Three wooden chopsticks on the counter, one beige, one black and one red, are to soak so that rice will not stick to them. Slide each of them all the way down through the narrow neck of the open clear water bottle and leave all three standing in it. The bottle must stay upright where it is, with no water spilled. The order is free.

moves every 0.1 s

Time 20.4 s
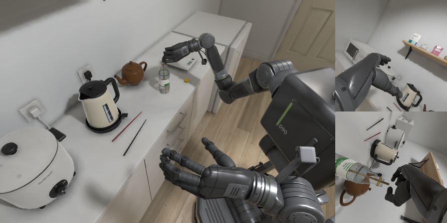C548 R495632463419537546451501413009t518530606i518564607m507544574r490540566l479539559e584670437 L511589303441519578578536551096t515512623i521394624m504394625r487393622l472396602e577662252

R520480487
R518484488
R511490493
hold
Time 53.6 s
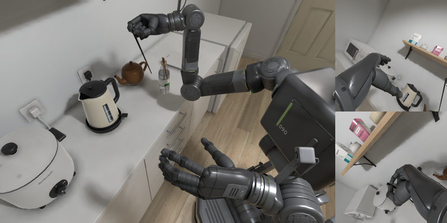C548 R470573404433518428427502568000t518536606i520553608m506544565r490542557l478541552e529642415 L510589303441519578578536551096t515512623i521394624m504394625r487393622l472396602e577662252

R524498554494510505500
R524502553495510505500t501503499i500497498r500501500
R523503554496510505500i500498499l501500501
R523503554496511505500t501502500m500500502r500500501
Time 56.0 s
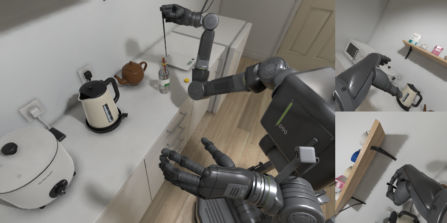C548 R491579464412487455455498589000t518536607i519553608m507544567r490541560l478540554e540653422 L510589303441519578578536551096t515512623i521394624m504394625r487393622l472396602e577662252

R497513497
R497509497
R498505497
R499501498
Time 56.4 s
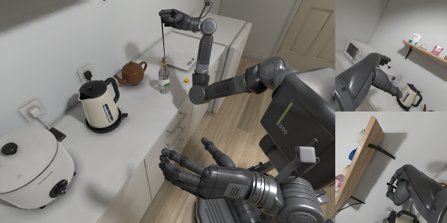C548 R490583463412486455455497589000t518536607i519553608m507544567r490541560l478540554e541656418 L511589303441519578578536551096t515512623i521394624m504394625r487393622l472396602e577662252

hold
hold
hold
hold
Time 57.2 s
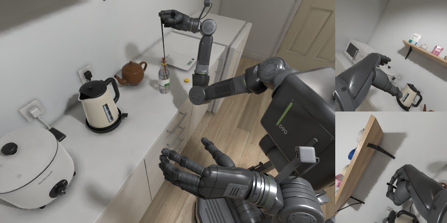C548 R490584463412486455455497589000t518536607i519553608m507544567r490541560l478540554e541657418 L511589303441519578578536551096t515512623i521394624m504394625r487393622l472396602e577662252

R501509499
R501512499
R502514500
R502518500
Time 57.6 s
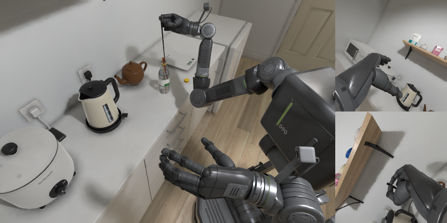C548 R490588463412486455455497589000t518536607i519553608m507544567r490541560l478540554e543660415 L511589303441519578578536551096t515512623i521394624m504394625r487393622l472396602e577662252

R502524500
R503532499
R503540499
R504545499e516521475
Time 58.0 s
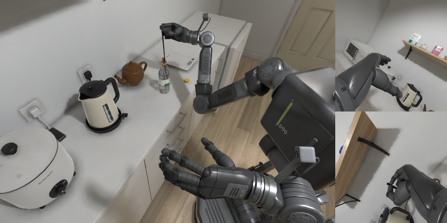C548 R491600463412486455455497589000t518536607i519553608m507544567r490541560l478540554e547666409 L511589303441519578578536551096t515512623i521394624m504394625r487393622l472396602e577662252

R504548500e517520475
R504549500e518518476
R503548500e519516479
R503541500e516513483
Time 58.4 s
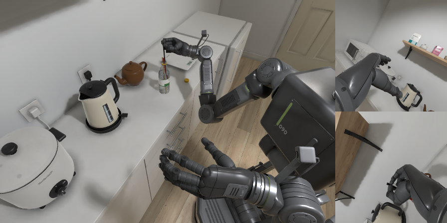C548 R492619464412486455455497589000t518536607i519553608m507544567r490541560l478540554e554673400 L511589303441519578578536551096t515512623i521394624m504394625r487393622l472396602e577662252

R503535500e514510486
R502526500e510506490
R501518499
R501509499
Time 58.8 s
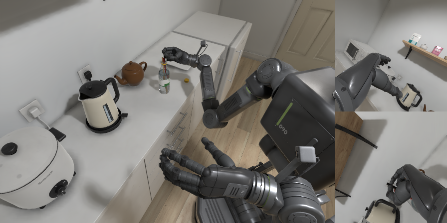C548 R493630464412486455455497589000t518536607i519553608m507544567r490541560l478540554e558676396 L511589303441519578578536551096t515512623i521394624m504394625r487393622l472396602e577662252

R501503499
hold
hold
hold
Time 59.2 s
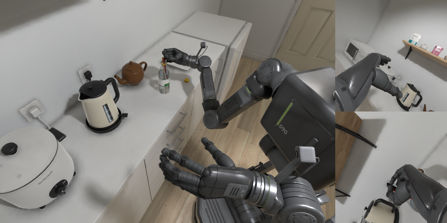C548 R493631464412486455455497589000t518536607i519553608m507544567r490541560l478540554e559676395 L511589303441519578578536551096t515512623i521394624m504394625r487393622l472396602e577662252

hold
hold
Rt499503498
Rt499502499i500498499
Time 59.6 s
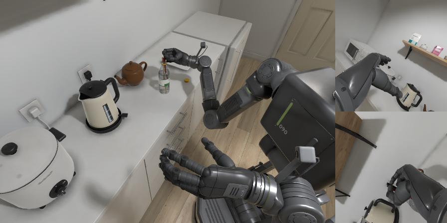C548 R493631464412486455455497589000t518536607i519553608m507544567r490541560l478540554e559676395 L511589303441519578578536551096t515512623i521394624m504394625r487393622l472396602e577662252

Rt500501500i500499500
Rt501499500i500501500
Rt501498500
Rt501497500i500502500
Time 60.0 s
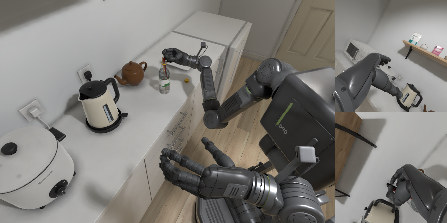C548 R493631464412486455455497589000t518535607i519554608m507544568r490541560l478540554e559676396 L511589303441519578578536551096t515512623i521394624m504394625r487393622l472396602e577662252

Rt500496500i499505500m500500501r500500501l500500501
Rt500493500i499510500m500500502r500500502l500500502
Rt499496500m500501503r500500503l500500503
Rm500501503r500500503l500500502
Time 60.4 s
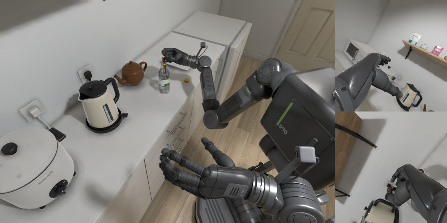C548 R493631464412486455455497589009t518529607i518562608m507544569r490541562l478540556e559676396 L511589303441519578578536551096t515512623i521394624m504394625r487393622l472396602e577662252

Rm500499504l500500502
Rr500500502
Rm500499502
R501498499m500500501l501500501
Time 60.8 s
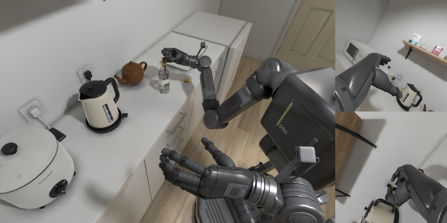C548 R493631464412486455455497589009t517529607i518564608m507543573r490541565l478540558e559676396 L511589303441519578578536551096t515512623i521394624m504394625r487393622l472396602e577662252

R505492501r500499501
R510486503l501499501
R515482506501500500500
R518482508503501499500
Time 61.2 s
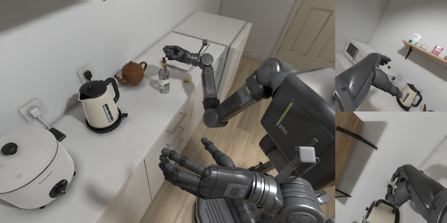C548 R496628465412486455455497589009t517529607i518564608m507543574r490540566l479539559e559676398 L511589303441519578578536551096t515512623i521394624m504394625r487393622l472396602e577662252

R523484511505503496500
R527486513508505493500
R533486516511507491500
R537485518513509490500e516500530
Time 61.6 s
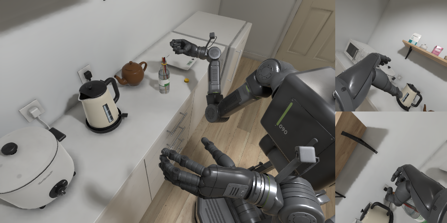C548 R505623471409497459460492591009t517529607i518564608m507543574r490540566l479539559e563677407 L511589303441519578578536551096t515512623i521394624m504394625r487393622l472396602e577662252

R540484519514510489500
R539484519514510489500
R536485518513509489500
R532487516512508490500
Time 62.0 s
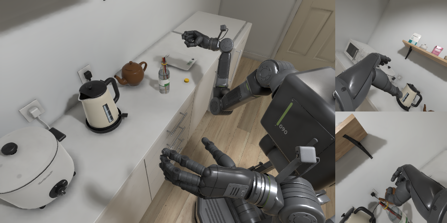C548 R520618479405517473470480593009t517529607i518564608m507543574r490540566l479539559e571676419 L511589303441518578578536551096t515512623i521394624m504394625r487393622l472396602e577662252

R525490512509506492500
R519492509507504494500
R510495504504502497500
R504498501502501499500
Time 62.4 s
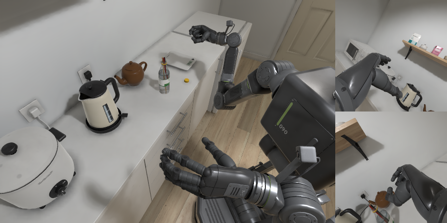C548 R528616484406527481474473593009t517529607i518564608m507543574r490540566l479539559e576675426 L511589303441518578578536551096t515512623i521394624m504394625r487393622l472396602e577662252

hold
hold
hold
hold
